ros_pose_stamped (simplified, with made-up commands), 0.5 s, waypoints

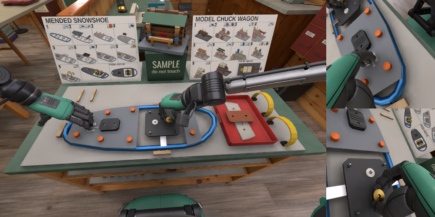R 407 -48 877, -2 0 -100, 64 77 -1, 17, tips 13 30 124, 25 60 125, 6 63 125, -10 42 56, -22 42 51. L 397 321 876, 1 23 -97, 0 97 23, 96, tips 15 29 114, 21 -122 114, 4 -123 115, -13 -123 111, -29 -119 90. Base. Head -3 43. Camera 140 -6 1276, 63 -4 -78, -6 -100 1
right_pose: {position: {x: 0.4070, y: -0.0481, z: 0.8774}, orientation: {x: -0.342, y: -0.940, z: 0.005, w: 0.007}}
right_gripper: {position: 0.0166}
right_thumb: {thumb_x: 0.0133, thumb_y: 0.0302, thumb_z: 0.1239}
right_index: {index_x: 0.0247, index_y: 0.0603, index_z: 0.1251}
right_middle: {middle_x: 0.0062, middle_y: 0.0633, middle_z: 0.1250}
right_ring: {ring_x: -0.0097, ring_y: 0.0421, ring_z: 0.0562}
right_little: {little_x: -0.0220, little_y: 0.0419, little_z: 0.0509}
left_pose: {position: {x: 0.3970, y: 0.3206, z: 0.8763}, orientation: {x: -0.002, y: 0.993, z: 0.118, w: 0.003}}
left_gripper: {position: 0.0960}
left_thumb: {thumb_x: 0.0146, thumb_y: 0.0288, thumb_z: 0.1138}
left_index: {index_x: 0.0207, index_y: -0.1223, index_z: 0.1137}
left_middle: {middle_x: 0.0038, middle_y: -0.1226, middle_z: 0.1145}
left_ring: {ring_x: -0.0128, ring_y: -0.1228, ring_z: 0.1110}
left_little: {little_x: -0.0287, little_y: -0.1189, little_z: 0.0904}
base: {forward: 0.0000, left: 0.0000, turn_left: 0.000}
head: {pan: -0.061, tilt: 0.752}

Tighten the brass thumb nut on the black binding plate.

right_pose: {position: {x: 0.4109, y: -0.0491, z: 0.8762}, orientation: {x: -0.761, y: -0.649, z: 0.008, w: -0.002}}
right_gripper: {position: 0.0016}
right_thumb: {thumb_x: 0.0172, thumb_y: 0.0572, thumb_z: 0.1130}
right_index: {index_x: 0.0215, index_y: 0.0468, index_z: 0.1201}
right_middle: {middle_x: 0.0059, middle_y: 0.0523, middle_z: 0.1207}
right_ring: {ring_x: -0.0107, ring_y: 0.0432, ring_z: 0.0560}
right_little: {little_x: -0.0218, little_y: 0.0421, little_z: 0.0506}
left_pose: {position: {x: 0.3964, y: 0.3234, z: 0.8703}, orientation: {x: -0.001, y: 0.991, z: 0.136, w: -0.002}}
left_thumb: {thumb_x: 0.0152, thumb_y: 0.0286, thumb_z: 0.1137}
left_index: {index_x: 0.0207, index_y: -0.1226, index_z: 0.1133}
left_middle: {middle_x: 0.0041, middle_y: -0.1193, middle_z: 0.1179}
left_ring: {ring_x: -0.0129, ring_y: -0.1226, ring_z: 0.1113}
left_little: {little_x: -0.0284, little_y: -0.1190, little_z: 0.0903}
